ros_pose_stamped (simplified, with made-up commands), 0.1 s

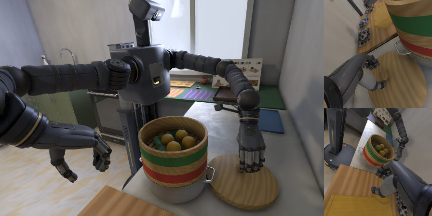R 298 -551 273, 0 0 -100, 19 98 0, 36, tips 15 21 125, 21 73 126, 4 72 125, -12 73 122, -27 75 109. L 563 -158 96, 0 0 -100, -29 96 0, 52, tips 15 -14 125, 21 -80 125, 4 -80 125, -13 -81 121, -27 -82 109. Base. Camera 609 -677 521, -54 75 -39, 83 55 -8
right_pose: {position: {x: 0.2980, y: -0.5506, z: 0.2727}, orientation: {x: -0.097, y: -0.995, z: -0.002, w: 0.000}}
right_gripper: {position: 0.0362}
right_thumb: {thumb_x: 0.0152, thumb_y: 0.0213, thumb_z: 0.1246}
right_index: {index_x: 0.0208, index_y: 0.0729, index_z: 0.1256}
right_middle: {middle_x: 0.0042, middle_y: 0.0721, middle_z: 0.1254}
right_ring: {ring_x: -0.0121, ring_y: 0.0733, ring_z: 0.1218}
right_little: {little_x: -0.0274, little_y: 0.0751, little_z: 0.1092}
left_pose: {position: {x: 0.5628, y: -0.1581, z: 0.0964}, orientation: {x: -0.149, y: 0.989, z: 0.001, w: 0.001}}
left_gripper: {position: 0.0516}
left_thumb: {thumb_x: 0.0145, thumb_y: -0.0136, thumb_z: 0.1246}
left_index: {index_x: 0.0210, index_y: -0.0801, index_z: 0.1252}
left_middle: {middle_x: 0.0037, middle_y: -0.0801, middle_z: 0.1253}
left_ring: {ring_x: -0.0128, ring_y: -0.0809, ring_z: 0.1214}
left_little: {little_x: -0.0270, little_y: -0.0822, little_z: 0.1094}
base: {forward: 0.0000, left: 0.0000, turn_left: 0.000}

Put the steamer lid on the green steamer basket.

right_pose: {position: {x: 0.2978, y: -0.5506, z: 0.2729}, orientation: {x: -0.097, y: -0.995, z: -0.001, w: 0.000}}
right_thumb: {thumb_x: 0.0151, thumb_y: 0.0214, thumb_z: 0.1246}
right_index: {index_x: 0.0208, index_y: 0.0730, index_z: 0.1256}
right_middle: {middle_x: 0.0043, middle_y: 0.0724, middle_z: 0.1251}
right_ring: {ring_x: -0.0120, ring_y: 0.0730, ring_z: 0.1218}
right_little: {little_x: -0.0274, little_y: 0.0753, little_z: 0.1092}
left_pose: {position: {x: 0.5580, y: -0.1561, z: 0.0843}, orientation: {x: -0.144, y: 0.990, z: 0.001, w: 0.001}}
left_gripper: {position: 0.0507}
left_thumb: {thumb_x: 0.0146, thumb_y: -0.0138, thumb_z: 0.1246}
left_index: {index_x: 0.0210, index_y: -0.0791, index_z: 0.1252}
left_middle: {middle_x: 0.0037, middle_y: -0.0797, middle_z: 0.1253}
left_ring: {ring_x: -0.0128, ring_y: -0.0806, ring_z: 0.1215}
left_little: {little_x: -0.0271, little_y: -0.0816, little_z: 0.1093}
